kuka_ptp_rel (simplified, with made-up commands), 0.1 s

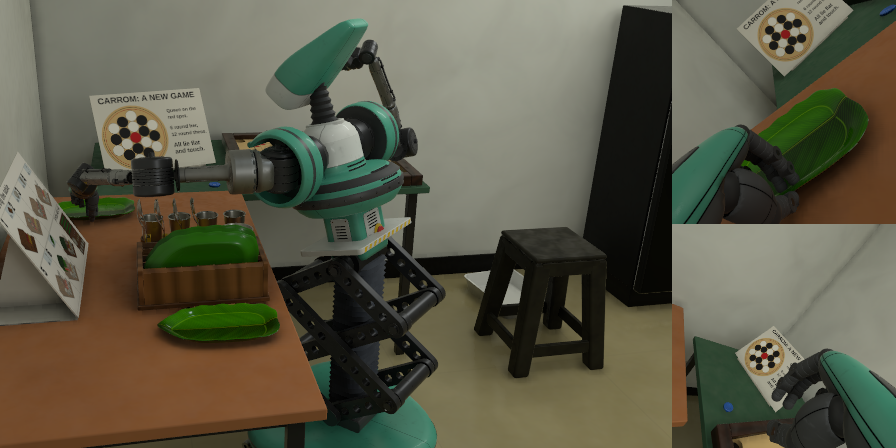R joints 26 66 61 139 91 -98 25, 366 -330 355, 46 7 -89, 87 16 46, 18, tips 15 30 125, 24 63 125, 6 63 125, -10 41 66, -22 39 60. L joints 106 50 -106 66 136 -32 -51, 719 257 21, 20 -17 -97, -73 63 -26, 3, tips 15 -35 124, 24 -53 125, 6 -53 124, -10 -40 63, -21 -39 56. Torso joints 131. Base. Camera -925 1646 816, 48 -80 -36, -85 -52 4

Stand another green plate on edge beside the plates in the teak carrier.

R: GRIP(17.9)
L: PTP_REL {A1 1.50, A2 0.39, A3 -0.16, A4 0.66, A5 -0.97, A6 -0.86, A7 1.59}
L: GRIP(0.0)
L: SET_little({little_x -0.2, little_y -0.1, little_z -1.1})
